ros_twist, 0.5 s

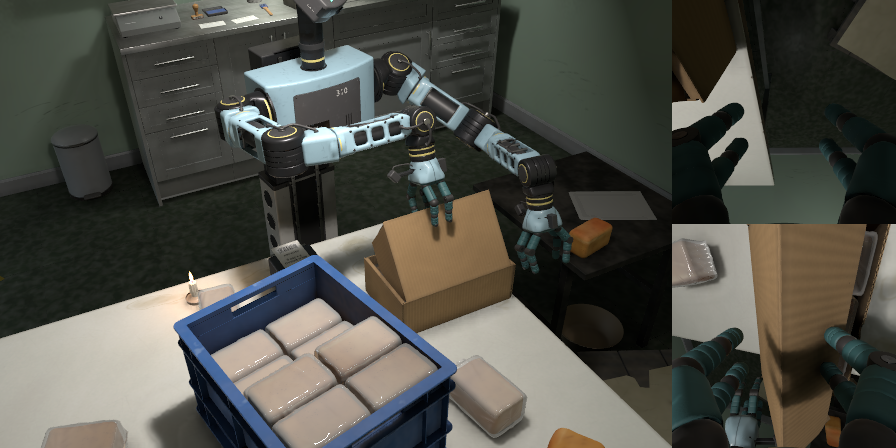R 488 46 241, 33 -5 -94, -93 12 -34, 70, tips 18 -43 131, 19 43 131, -19 43 131, -19 -43 131. L 656 258 116, 33 -6 -94, 16 99 0, 70, tips 19 43 131, 19 -43 131, -19 -43 131, -19 43 131. Base. Camera 1425 -741 1064, -72 41 -57, 53 85 -6

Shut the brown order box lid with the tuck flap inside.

right_twist: {linear: {x: -0.032, y: -0.002, z: -0.057}, angular: {x: 0.00, y: -0.02, z: -0.02}}
right_gripper: {position: 0.068}
right_thumb: {thumb_x: 0.000, thumb_y: 0.000, thumb_z: 0.000}
right_index: {index_x: 0.000, index_y: 0.000, index_z: 0.000}
right_middle: {middle_x: 0.000, middle_y: 0.000, middle_z: 0.000}
right_ring: {ring_x: 0.000, ring_y: 0.000, ring_z: 0.000}
left_twist: {linear: {x: -0.028, y: -0.059, z: -0.013}, angular: {x: 0.00, y: 0.00, z: 0.00}}
left_gripper: {position: 0.069}
left_thumb: {thumb_x: 0.000, thumb_y: 0.000, thumb_z: 0.000}
left_index: {index_x: 0.000, index_y: 0.000, index_z: 0.000}
left_middle: {middle_x: 0.000, middle_y: 0.000, middle_z: 0.000}
left_ring: {ring_x: 0.000, ring_y: 0.000, ring_z: 0.000}
cmd_vel: {linear: {x: 0.000, y: 0.000}, angular: {z: 0.000}}
